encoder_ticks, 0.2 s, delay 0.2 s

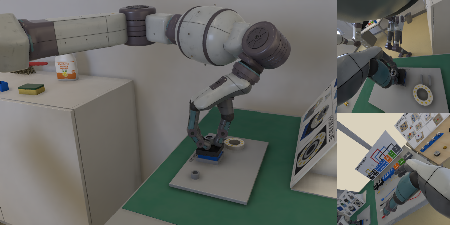R joints 82 29 -16 121 70 -86 94, 701 -41 281, -9 93 -36, 93 -5 -36, 119, tips 21 -14 152, 30 130 154, 6 130 155. L joints 89 92 -56 93 124 -105 -117, 480 629 64, 1 0 -100, 53 85 1, 12, tips 19 -40 153, 35 -76 155, 8 -70 153. Torso joints 291. Camera 942 124 406, -72 59 -37, 64 76 -4
2976,2381,1871,3423,2841,1068,3115,119,21,-14,152,30,130,154,6,130,155,3059,3100,1412,3111,3454,851,713,12,19,-40,153,35,-76,155,8,-70,153,291

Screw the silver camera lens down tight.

2976,2381,1871,3423,2841,1067,3115,119,21,-14,152,30,130,154,6,130,155,3055,3110,1410,3110,3470,870,745,14,19,-39,153,34,-77,155,9,-71,153,291
